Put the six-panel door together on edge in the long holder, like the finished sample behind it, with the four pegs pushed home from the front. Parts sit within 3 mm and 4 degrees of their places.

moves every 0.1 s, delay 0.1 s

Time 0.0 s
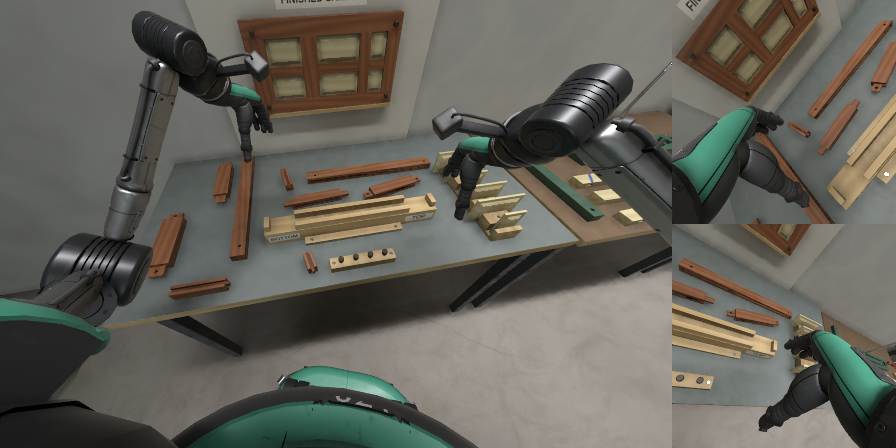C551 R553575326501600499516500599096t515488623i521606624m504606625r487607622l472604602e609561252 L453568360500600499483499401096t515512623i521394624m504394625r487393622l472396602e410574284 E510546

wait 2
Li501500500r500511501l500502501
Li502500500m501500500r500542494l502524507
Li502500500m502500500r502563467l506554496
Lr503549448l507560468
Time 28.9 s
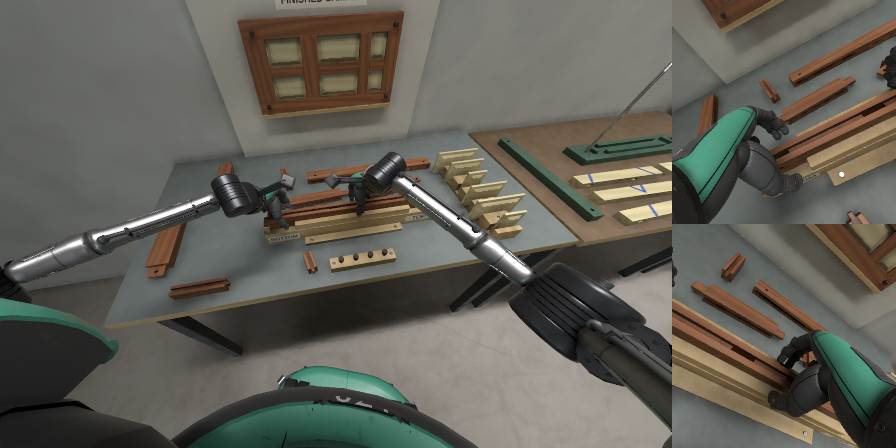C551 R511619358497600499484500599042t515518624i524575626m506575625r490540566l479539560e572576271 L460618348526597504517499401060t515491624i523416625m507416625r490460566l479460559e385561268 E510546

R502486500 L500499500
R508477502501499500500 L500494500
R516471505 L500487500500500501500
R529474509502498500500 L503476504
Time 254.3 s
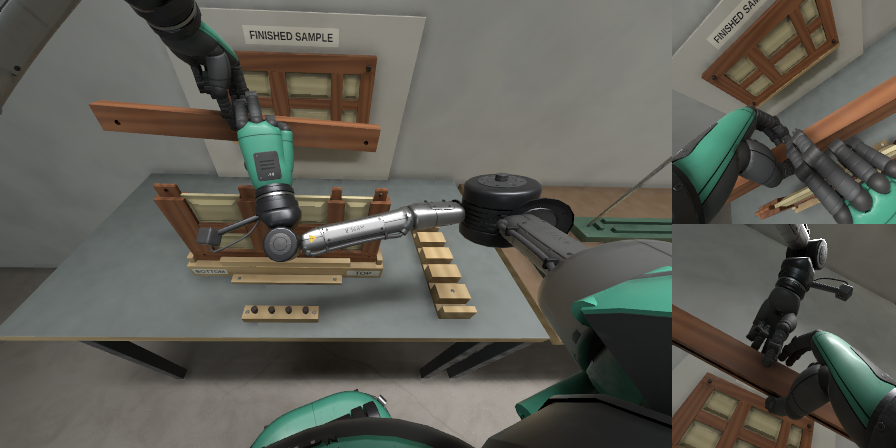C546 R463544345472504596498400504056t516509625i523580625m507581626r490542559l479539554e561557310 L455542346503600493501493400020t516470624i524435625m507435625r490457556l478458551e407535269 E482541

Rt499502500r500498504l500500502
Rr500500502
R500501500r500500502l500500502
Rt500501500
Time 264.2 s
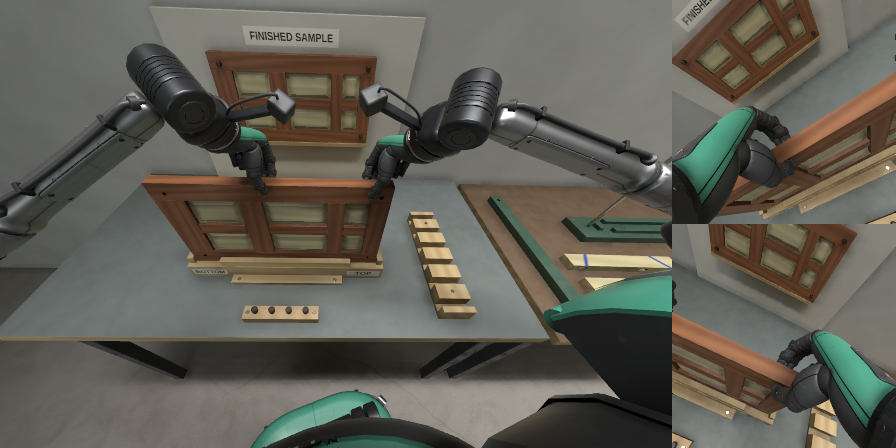C546 R517569337473596499498500600021t515529624i524565625m507565625r490542556l478542551e610541284 L465568335507600501500501400020t515470624i523435625m507435625r490457556l478458551e400554261 E482541

L500500500t502475490m499513495
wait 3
L500501500
hold
L500502500
hold
hold
Rt500508498i500497499m500496498 Lt501487496i499507498m499507498
Rt500501500i500499500m500499500 Lt500500501i500501500m500501500
Rt500499500i500501500m500501500 Lt500501500i500499500m500499500
Rt500499500i500502500m500502500 Lt500501500i500498500m500498500
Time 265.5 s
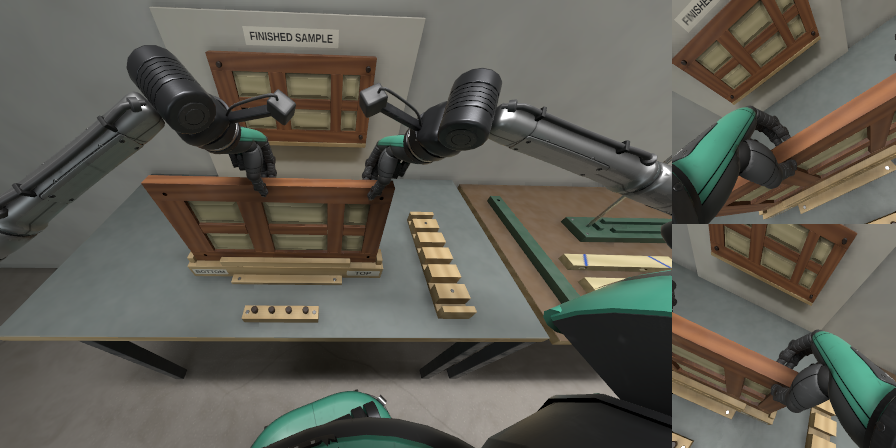C546 R517569337473596499498500600022t515528624i524565625m507565625r490542556l478542551e610541284 L465568335508600501500501400021t515471624i523435625m506435625r490457556l478458551e400554261 E482541

Rt500498500i500503500m500503500 L499501500t500501499i500498500m500498500
Rt500498500i500503500m500503500 Lt500502500i500497500m500497500
Rt500492500i500508500m500509500r500500503l501498502 L500499500t500508500i500492500m500492500r500502503l500501501
Rt500488500i500512500m500512500r500499504l500499503 Lt500508500r501503504l501502505
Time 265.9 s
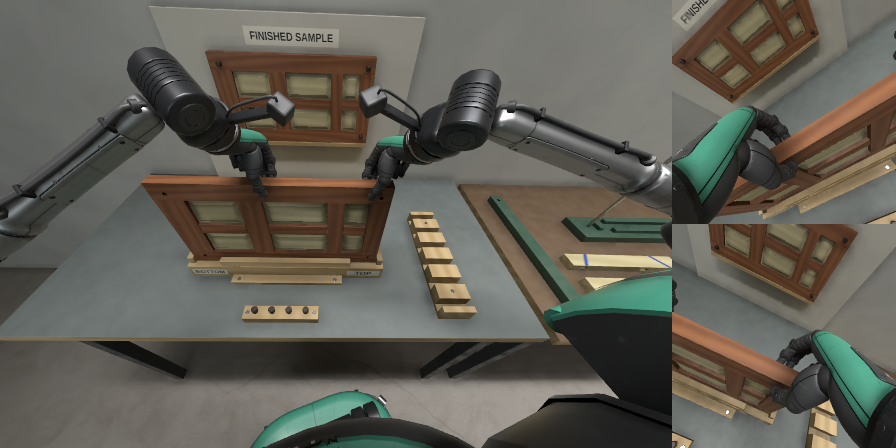C546 R517569336473596499498500600028t515525624i524568625m507568625r490542556l478542551e610542284 L465569335508600500499501400027t515474624i523432625m506432625r490457556l478458551e400554260 E482541

R500500500r501497504l501498505 Lt500506500i500496500r500500505l500501504
Rr500499505l500499504 Lr500500504l500501502
Rr500500504 Ll500500502
Rr500501503l500500502 Lr500500502
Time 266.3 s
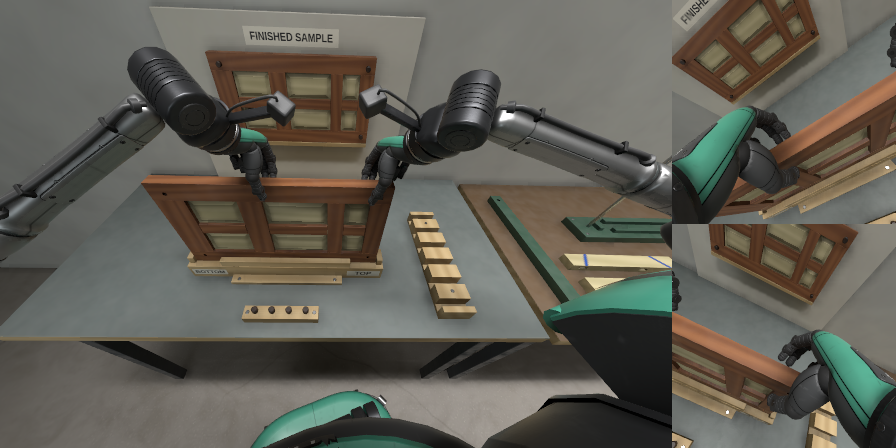C546 R517569337473596499498500600051t515514624i524580625m507580625r490540562l478540556e610542284 L465569335508600501499501400041t515481624i523425625m506425625r490459561l478460555e400554260 E482541

Rr500500502 Lr500500502
Rr500500502l501500502 Lr500500502l501500502
Lr500500502
hold
R500496500 L500497500r500501501l500500501
R500490499 L500491500r500501501
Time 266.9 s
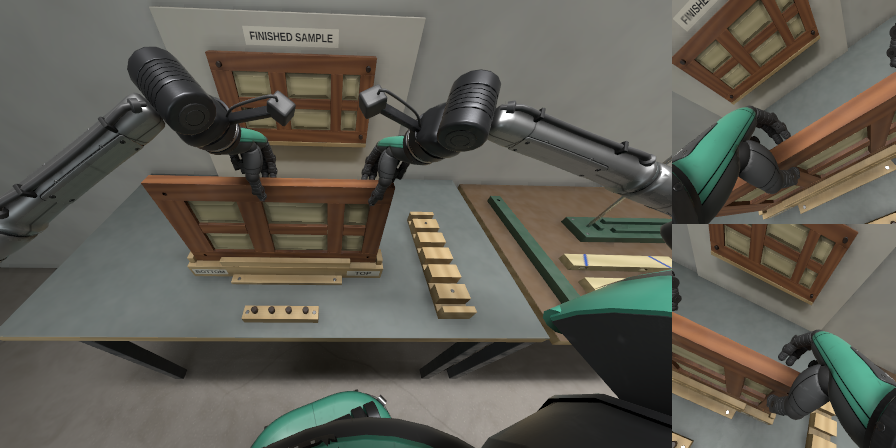C546 R517569337473596499498500600052t515513624i524580625m507580625r490541566l479540559e610542284 L465569335508600501499501400042t515482624i523425625m506425625r490459565l479460558e400554260 E482541

R498480496500499499500 L497483501501500500500l500501501
R494470491500497499500 L492475503503501500500
R486467482499494499500 L482473507506502501500
R477471470499490498500e483498521 L470477513509503501500
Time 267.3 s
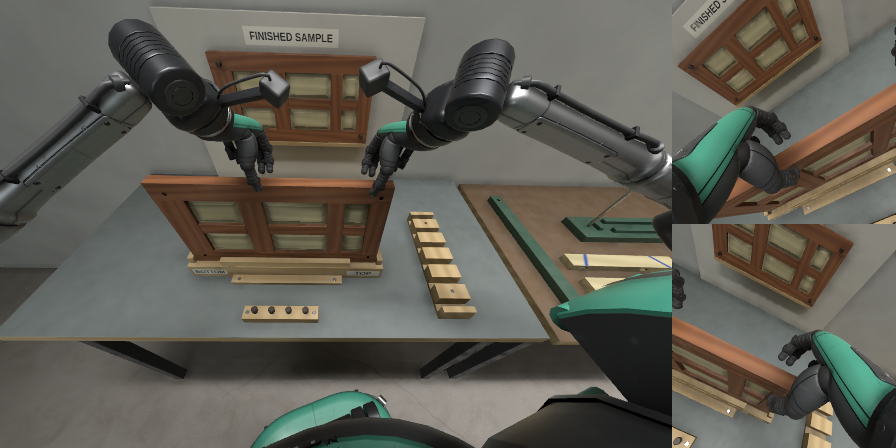C546 R516561335474596499496500600052t515513624i524580625m507580625r490541566l479540559e608541287 L463562336508600502499503400042t515482624i523425625m506425625r490460566l478461560e399551261 E482541

R469477464499487498500e477497525 L461483517512504501500
R464482463498485498500 L457486518513504501500
R460489464498483498500 L456487518514504501500
R457497468499482498500 L457487518514504501500
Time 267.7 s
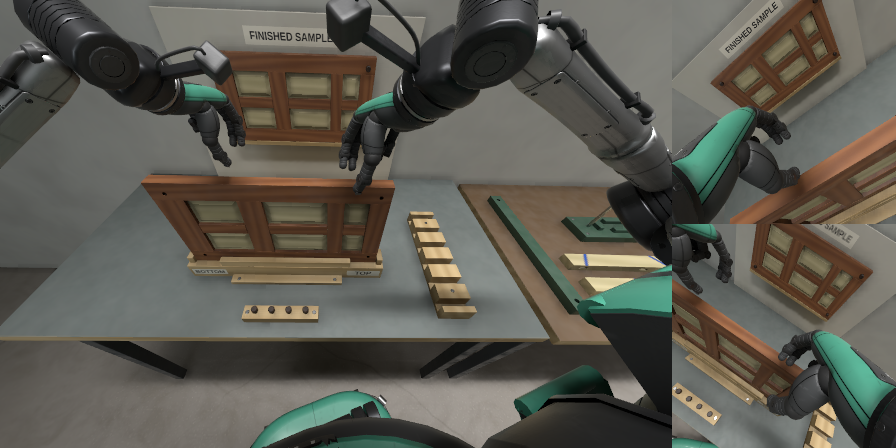C546 R504550321477597493478502598052t515513624i524580625m507580625r490541566l479540559e598540297 L448553343506598518494518402042t515482624i523425625m506425625r490460566l478461560e392550255 E482541

R455507473499482498500 L459488517513504501500
R454515477499482498500 L463489516512504501500
R456523480500482499500 L470492513510503501500
R460530481501483500500 L481494509506501500500
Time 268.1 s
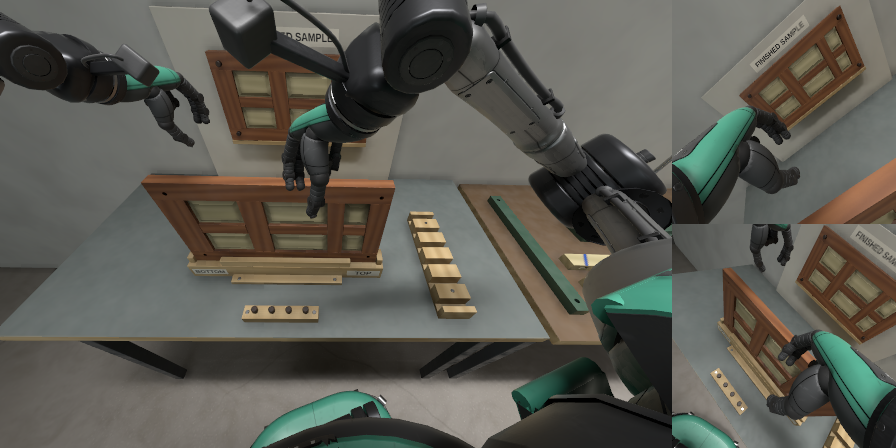C546 R487552309483598486456505590052t515513624i524580625m507580625r490541566l479540559e579543308 L432549351506594534488535407042t515482624i523425625m506425625r490460566l478461560e387552247 E482541

R469538481501484500500 L490497504503500500500
R479545483501486500500e495520498 L497499501
R485550488501489501500 L500499500501500500500
R487552494501490501500 L501499500
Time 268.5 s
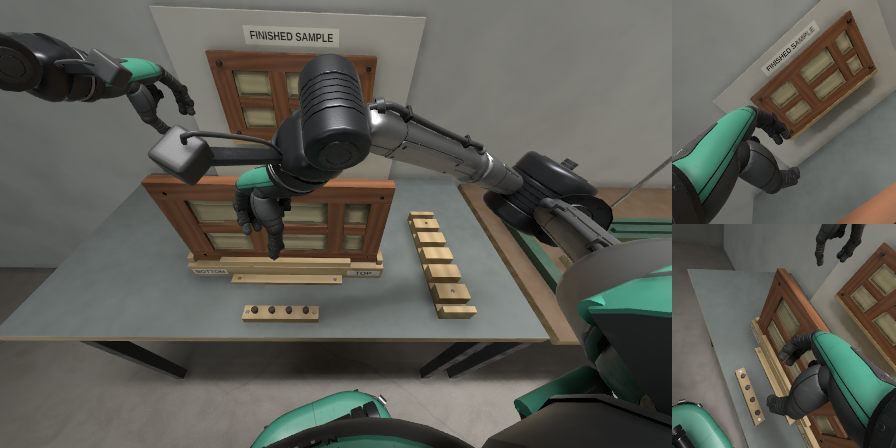C546 R471569299489598484433505574052t515513624i524580625m507580625r490541566l479540559e570550310 L425547354507591541486542410042t515482624i523425625m506425625r490460566l478461560e386552245 E482541

R485553499501491501500
R484552502502491501500
R483552503502491501500
R483552504501491502500
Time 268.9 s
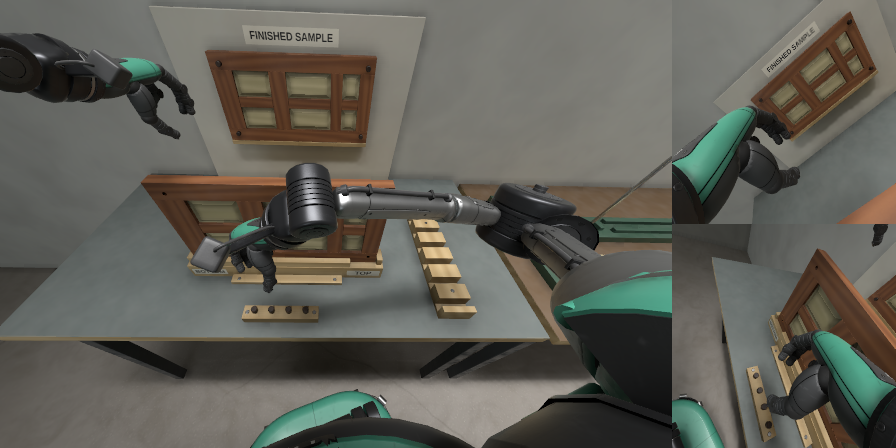C546 R464591298491598484423503564052t515513624i524580625m507580625r490541566l479540559e570561307 L425547354507591542486542411042t515482624i523425625m506425625r490460566l478461560e385552245 E482541

R484550505501492502500e495516493
R485546505502492501500
R488537504502494501500
R492526503501496501500
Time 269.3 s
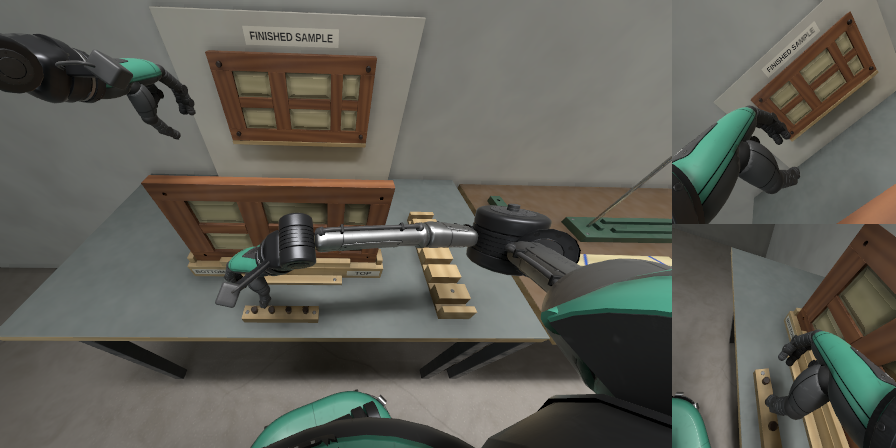C546 R457612299492598484415501552052t515513624i524580625m507580625r490541566l479540559e566568304 L425547354507591542486543411042t515482624i523425625m506425625r490460566l478461560e385552245 E482541

R496514503
hold
hold
hold
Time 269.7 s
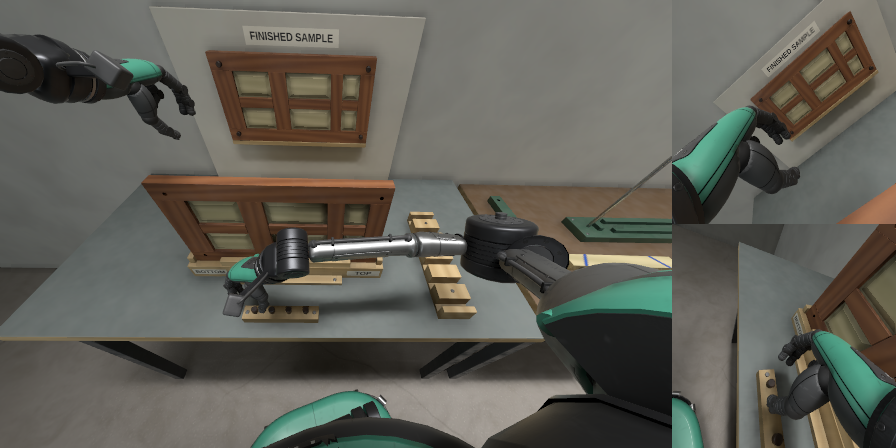C546 R454620300492599485413500549052t515513624i524580625m507580625r490541566l479540559e565571303 L425547354507591542486542411042t515482624i523425625m506425625r490460566l478461560e385553245 E482541

hold
R500507500t500503500i500497500m500497500
R500514501t500505500i500495500m500495500
R499519501500499500500t500505500m500495500
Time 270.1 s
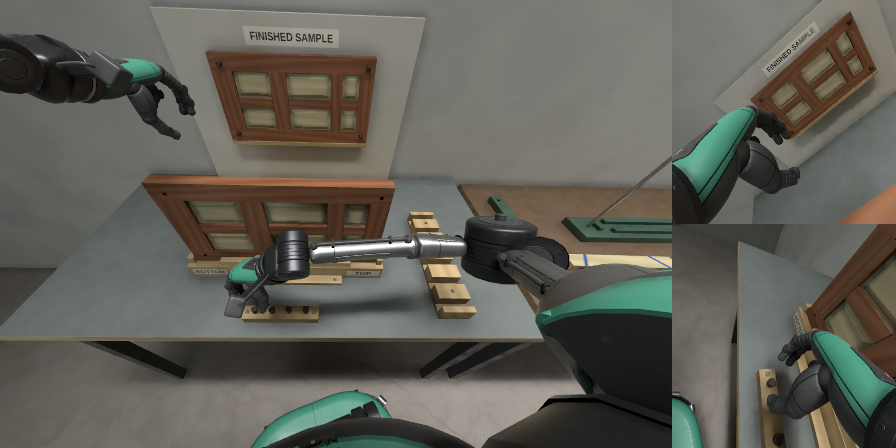C546 R455621300491599485413500549051t515514624i524579625m507579625r490541566l479540559e565571303 L425547354507591542486542411042t515482624i523425625m506425625r490460566l478461560e385552245 E482541

R499521501500499499500t500504500i500496500m500495500
R499519501t500504500i500496500m500495500
R500515501t500504500i500496500m500495500
R500509500t500504500i500496500m500495500
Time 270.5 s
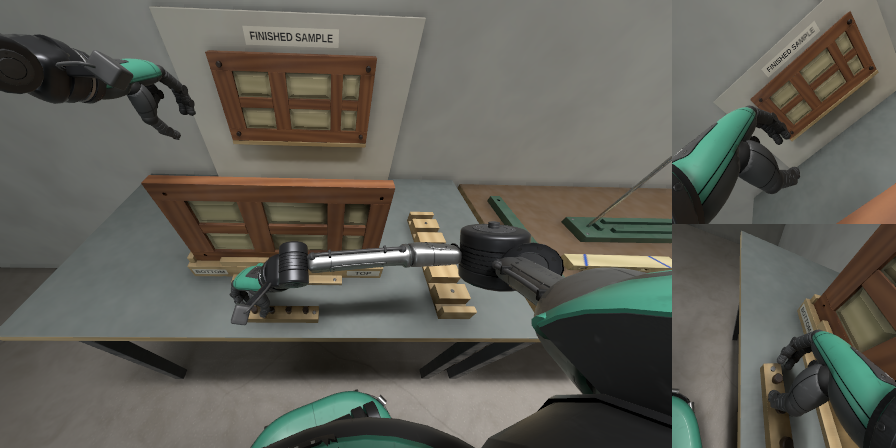C546 R454630301493599485413501548037t515520624i524573625m507572625r490541566l479540559e564574301 L425547354507591542486542411042t515482624i523425625m506425625r490460566l478461560e386553245 E482541

Rt500504500i500496500m500495500
Rt500504500i500496500m500495500
Rt500504500i500496500m500495500
Rt500504500i500496500m500495500
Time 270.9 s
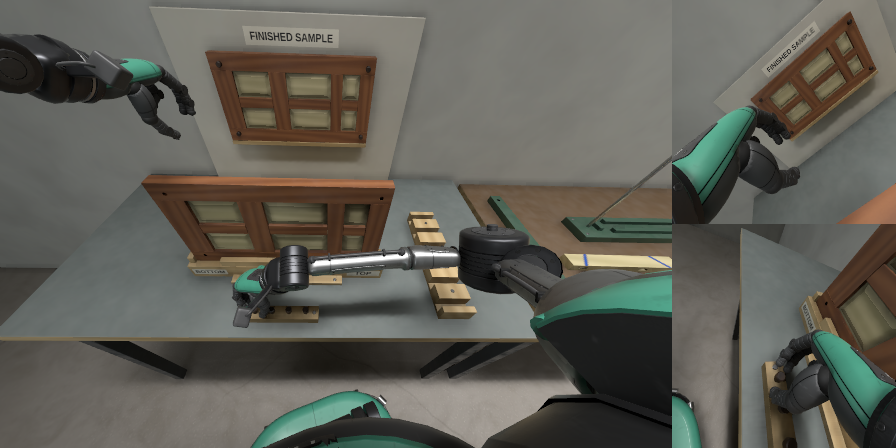C546 R454632301493599485413501549027t515525624i524568625m507565625r490541566l479540559e564575301 L425547354507591542486542411042t515482624i523425625m506425625r490460566l478461560e385553245 E482541

Rt500504500i500496500m500495500
Rt500504500i500496500m500495500
Rt500504500i500496500m500495500
Rt500504500i500496500m500495500
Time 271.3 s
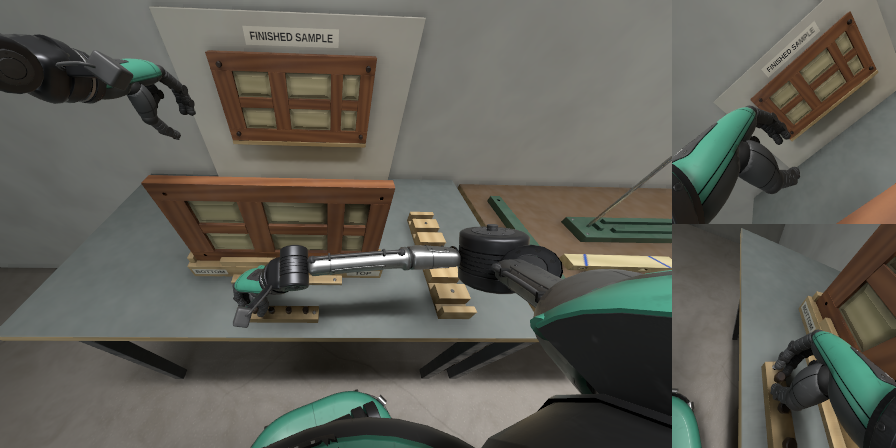C546 R454632301493599485413501549018t515529624i524563625m507560625r490541566l479540559e564575301 L425547354507591542486542411042t515482624i523425625m506425625r490460566l478461560e385553245 E482541

Rt500504500i500496500m500495500
Rt500502500i500496500m500499500
Rt500499500i500495500
Ri500495500
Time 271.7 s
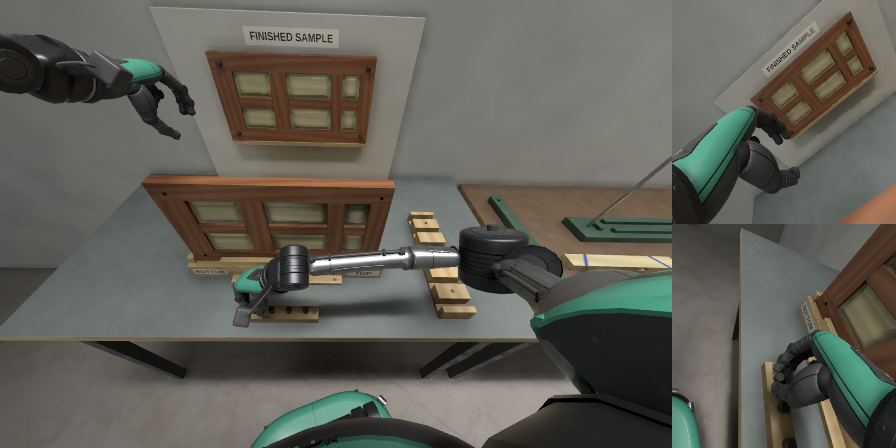C546 R454632301493599485413501549011t515532625i524558625m507556626r490541566l479540559e564575301 L425547354507591542486542411042t515482624i523425625m506425625r490460566l478461560e385553245 E482541

hold
Rt500507498i499500499m499497498
Rt501510498i499500499m499496498r500500497l500500498
R500499500t501508498m500497499
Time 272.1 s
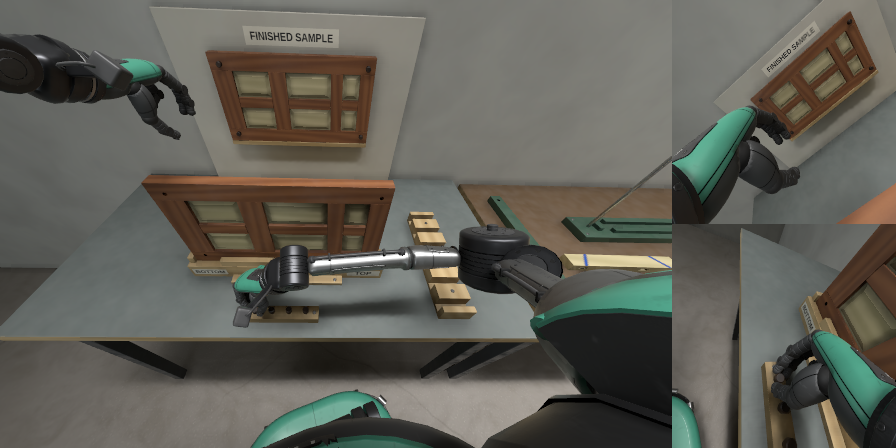C546 R454632301493599485413501549009t515532624i524556625m506555625r490541566l479540559e564575301 L425547354507591542486542411042t515482624i523425625m506425625r490460566l478461560e385553245 E482541

R500493500t500505499i499497499r500500497l500500497
R499487500501499500500r500500497e499493505
R496481501505498498500l500501498e493489509
R492478501508496495500e486489510
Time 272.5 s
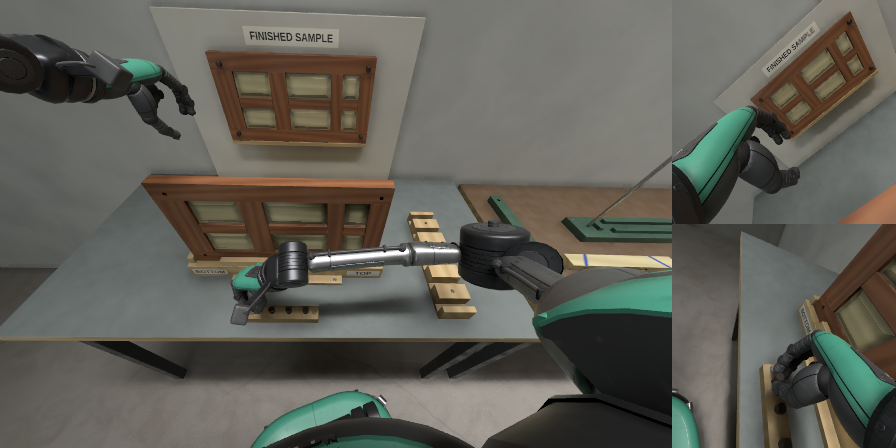C546 R454628301493599486412500548008t515533624i523557625m507555626r490541561l478540556e564574301 L425547354507591542486542411042t515482624i523425625m506425625r490460566l478461560e385552245 E482541

R488484502512494494500
R486493502514492493500i500497499r500501499l501500499
R485499503515492492500
R485500503515492492500
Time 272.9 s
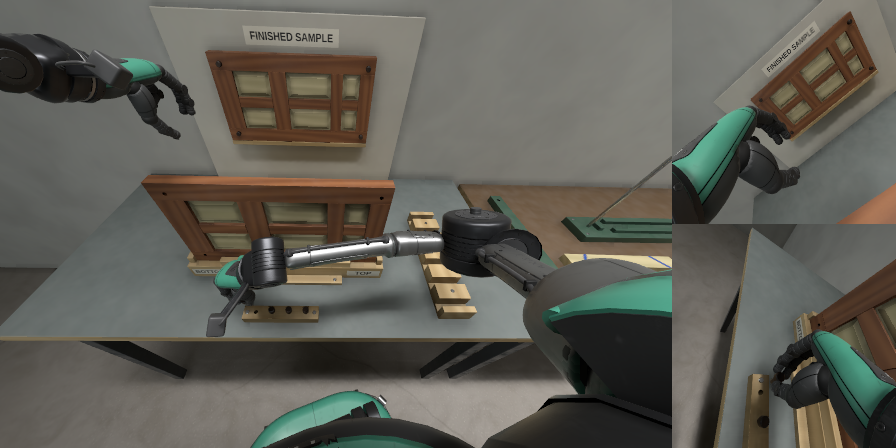C546 R449623303503600504408501539008t515533624i524557625m507555626r490541560l479540554e556570305 L425547354507591542486542411042t515482624i523425625m506425625r490460566l478461560e385552245 E482541

R486500503515492492500
R486500503515492493500
R486500503515493493500
R486500502515493493500
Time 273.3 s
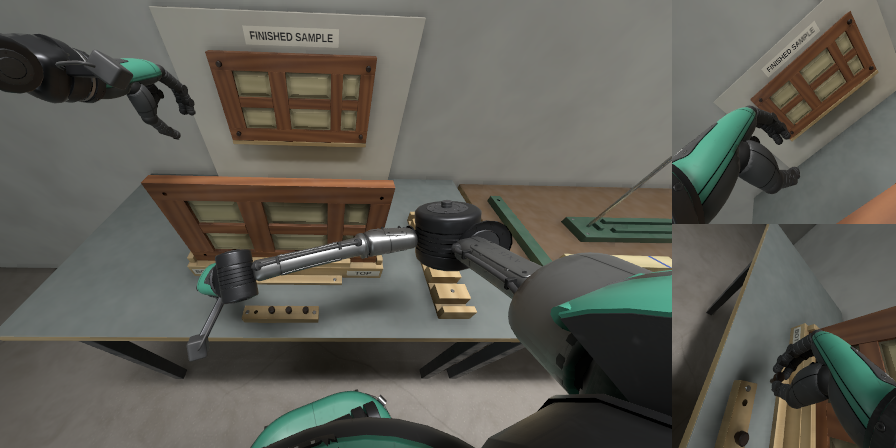C546 R443623305512595528404504528008t515533624i524557625m507555626r490541560l479540554e544568306 L425547354507591542486542411042t515482624i523425625m506425625r490460566l478461560e385552245 E482541

R486500502515492493500
R486500503515492492500
R486501503515492492500
R486501503515492493500
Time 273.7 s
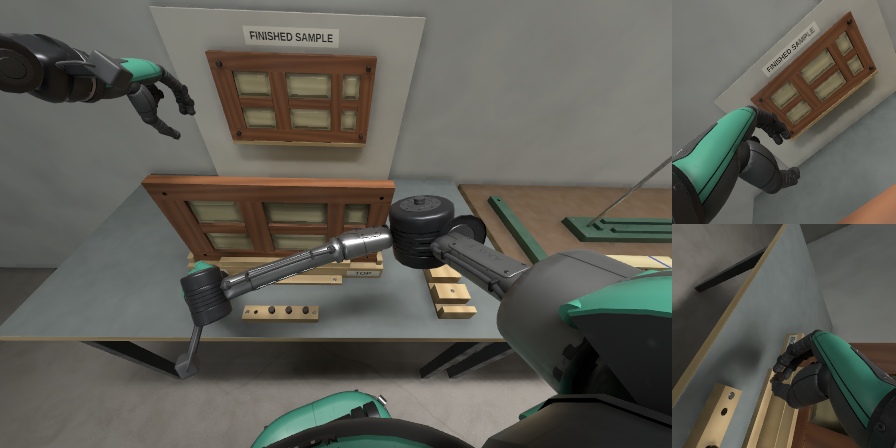C546 R438623307518586547402509520008t515533624i524557625m507555626r490541560l479540554e533565305 L425547354507591542486542411042t515482624i523425625m506425625r490460566l478461560e385552245 E482541

R486501503515492493500e477491496
R486501503515492493500e477492494
R487501503515492493500e481500491
R487501503515492493500e484507489
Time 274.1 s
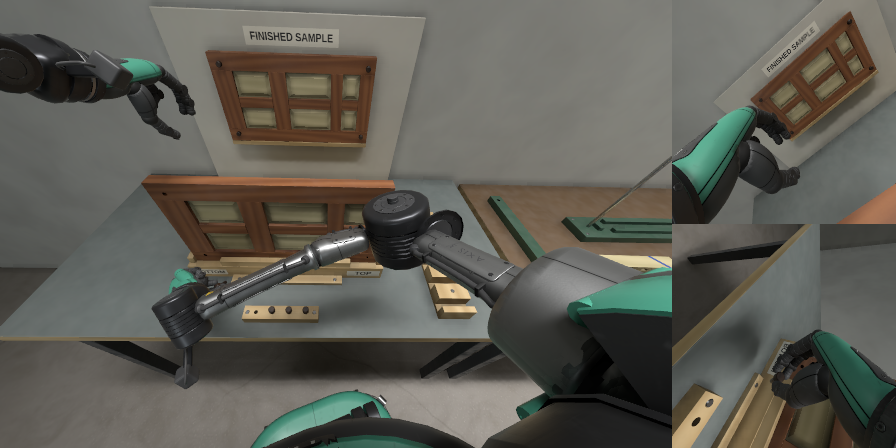C546 R431623310520569570402518510008t515533624i524557625m507555626r490541560l479540554e523562303 L425547354507591542486542411042t515482624i523425625m506425625r490460566l478461560e386553245 E482541

R487502504515492492500e486511488
R487501504515492492500e487511488
R487501504515492493500t500506499i499496499r500500499e488510487 Le498497499
R487501504515492493500m499496499l500500499e489510487
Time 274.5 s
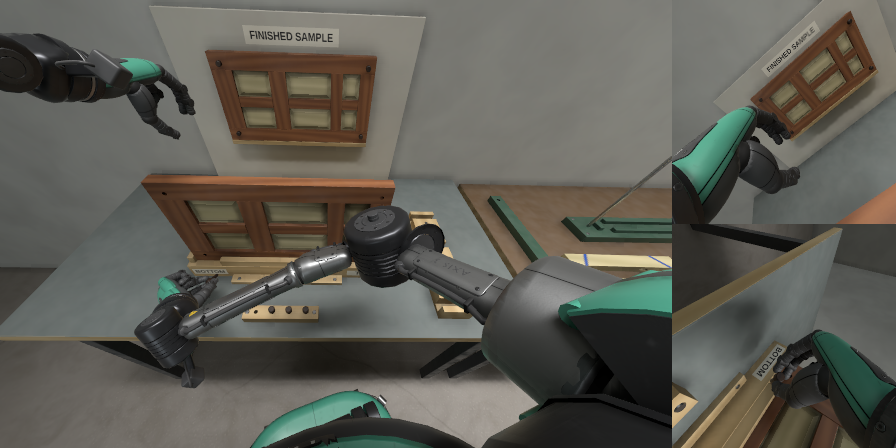C546 R425622312517549585404528503008t515533624i524557625m507555626r490541560l479540554e516565298 L425547354507591542486542411042t515482624i523425625m506425625r490460566l478461560e386552245 E482541

R488502504515492493500t500507498r500501498e490510487
R488503504515492493500l500501499e491510487
R488502506514493493500t500506498m500497498e493509488
R490501507512494494500t500505499i499497499m500498499e495509490
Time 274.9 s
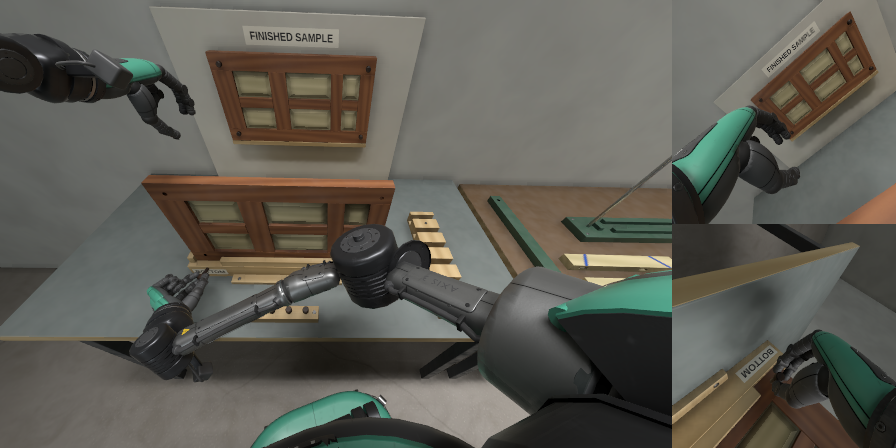C546 R420623314512530595407537500008t515533624i524556625m506555626r490542558l479541553e512570292 L425547354507591542486543411042t515482624i523425625m506425625r490460566l478461560e385552244 E482541

R494501510507496497500r499500501l500499501e500507495
R497500511503497499500e503504498
R499500508e502502500
R500500503
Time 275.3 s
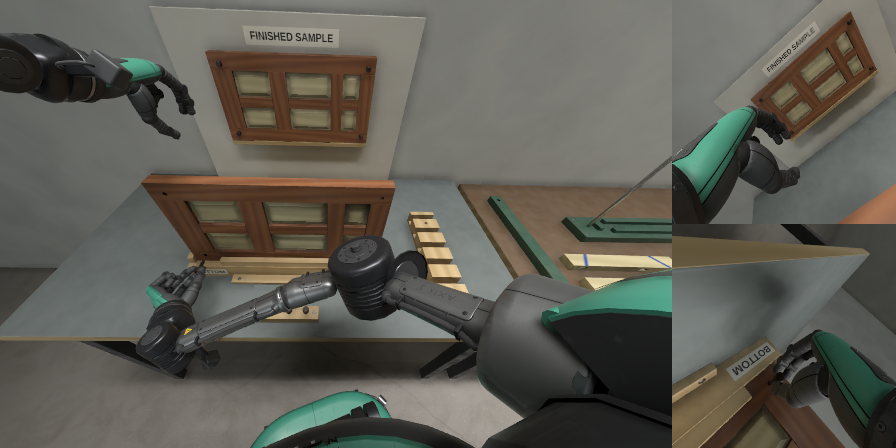C546 R416623319507517598409542499008t515533625i524556625m506555626r490542559l478540554e511573289 L425547354507590542486543411042t515482624i523425625m506425625r490460566l478461560e385552244 E482541

R501500500500500500500
hold
R500500500
R499500501502500500500
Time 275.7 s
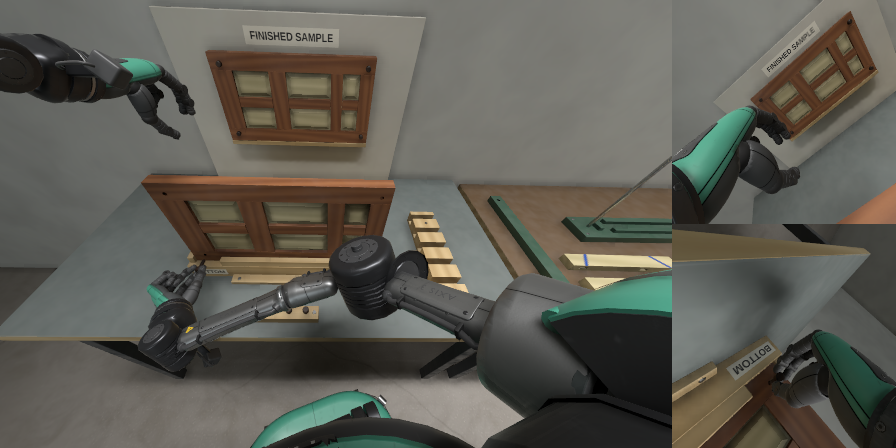C546 R417623319506517598409542499008t515533625i524556625m506555626r490542559l478540554e511573290 L425547354507591542486542411042t515482624i523425625m506425625r490460566l478461560e385552244 E482541

R498500502503500500500e499505495
R498500502504499500500e500507494
R498501502504499500500e500507494
R499500502e500506495
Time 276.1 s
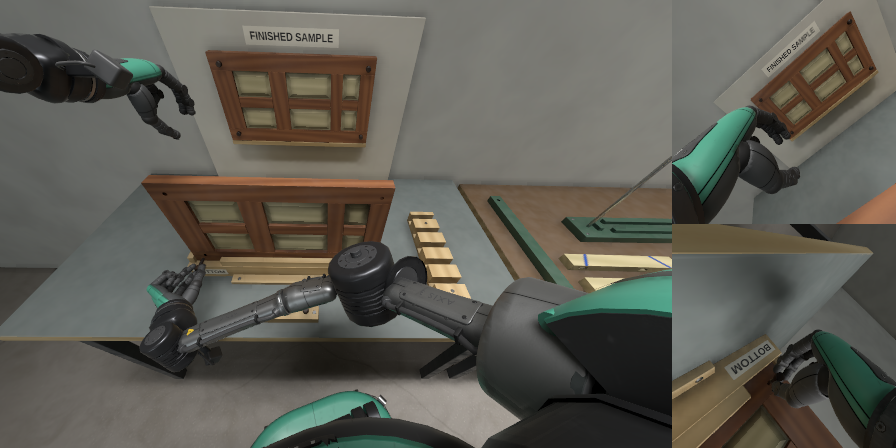C546 R416623320506513599409542500008t515533625i524556625m506555626r490542559l478540554e511575288 L425547354507591542486542411042t515482624i523425625m506425625r490460566l478461560e385552244 E482541

R500500502e502505497
R500500504e502505498
R500500506e502505498
R500499509e503504499
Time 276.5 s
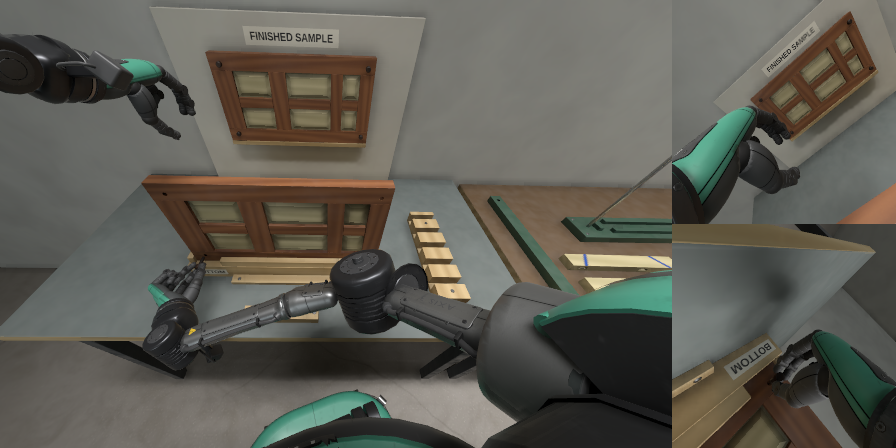C546 R415623321506511599409542500008t515533625i524556625m506555626r490542559l478540554e511577286 L425547354507591542486542411042t515482624i523425625m506425625r490460566l478461560e385552244 E482541

R501499511e503503500
R501500510e502503499
R500500508e501503498
hold
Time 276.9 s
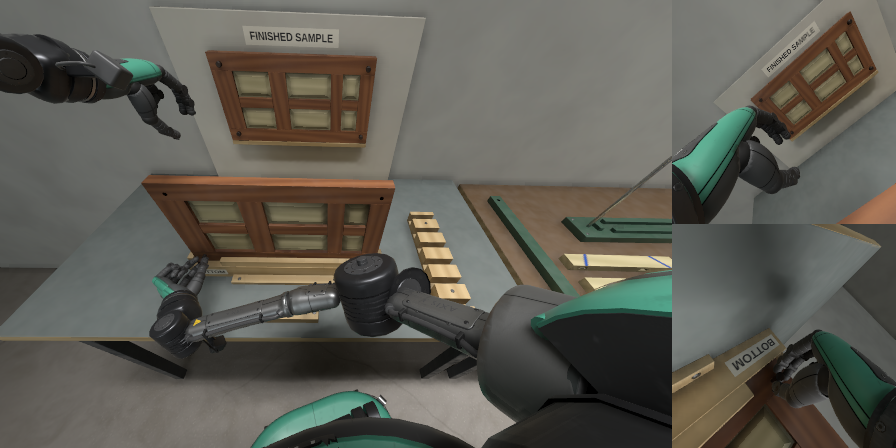C546 R415623325506511599409542500008t515533625i524556626m506555626r490542559l478540554e513578286 L425547354507591542486543411042t515482624i523425625m506425625r490460566l478461560e385552244 E482541

hold
hold
hold
Rt500502499i500498499m500499499
Rt501500500i500499500m500499500
